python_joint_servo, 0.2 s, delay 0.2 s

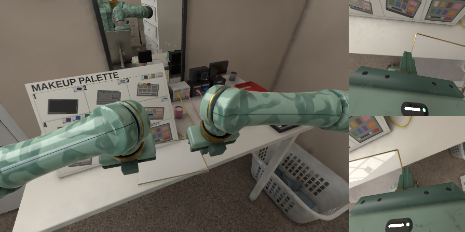R joints 98 47 -84 127 105 -114 -63, 489 -180 117, 33 -4 -94, -2 -100 4, 0. L joints 87 14 -73 112 111 -141 -39, 491 20 118, 34 4 -94, 0 -100 -4, 0. Torso joints 205. Base. Camera 211 -22 489, 76 -19 -62, -25 -97 0
right.servo_j([1.703, 0.816, -1.461, 2.223, 1.834, -1.986, -1.092])
right.gripper.move(0.000)
left.servo_j([1.511, 0.247, -1.281, 1.952, 1.938, -2.461, -0.680])
left.gripper.move(0.000)
torso.move(0.205)
base.move(0.000, 0.000, 0.000)

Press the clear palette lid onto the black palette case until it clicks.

right.servo_j([1.690, 0.809, -1.442, 2.228, 1.825, -1.950, -1.106])
left.servo_j([1.489, 0.234, -1.257, 1.958, 1.914, -2.443, -0.698])
base.move(0.016, -0.126, 0.034)
